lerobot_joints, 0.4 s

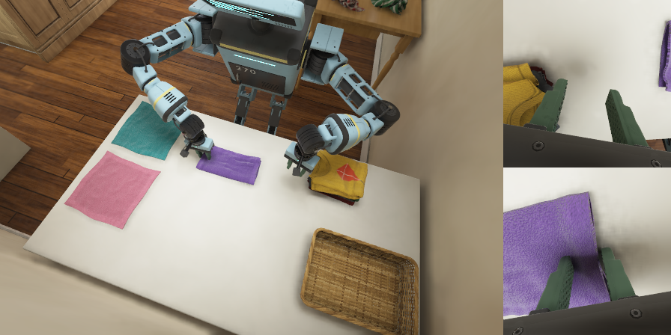R joints 127 28 -120 102 96 -57 69, 488 -113 15, 0 12 -99, 0 -99 -12, 33. L joints 113 55 -78 107 90 -98 35, 491 282 147, 0 -1 -100, -31 -95 1, 45. Torso joints 393. Base. Camera 962 215 969, -45 -10 -88, -31 95 5
{"right_j1.pos": 127.1, "right_j2.pos": 28.5, "right_j3.pos": -120.0, "right_j4.pos": 102.1, "right_j5.pos": 95.9, "right_j6.pos": -57.0, "right_j7.pos": 69.4, "right_grip.pos": 30, "left_j1.pos": 112.8, "left_j2.pos": 54.7, "left_j3.pos": -78.1, "left_j4.pos": 107.4, "left_j5.pos": 89.7, "left_j6.pos": -97.9, "left_j7.pos": 34.6, "left_grip.pos": 41, "t1.pos": 392.8, "forward.pos": 0.0, "left.pos": 0.0, "turn_left.pos": 0.0}

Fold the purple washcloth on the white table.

{"right_j1.pos": 125.9, "right_j2.pos": 28.8, "right_j3.pos": -119.3, "right_j4.pos": 101.7, "right_j5.pos": 96.2, "right_j6.pos": -55.9, "right_j7.pos": 68.6, "right_grip.pos": 22, "left_j1.pos": 112.8, "left_j2.pos": 54.6, "left_j3.pos": -78.1, "left_j4.pos": 107.3, "left_j5.pos": 89.7, "left_j6.pos": -97.9, "left_j7.pos": 34.5, "left_grip.pos": 41, "t1.pos": 392.6, "forward.pos": 0.0, "left.pos": 0.0, "turn_left.pos": 0.0}
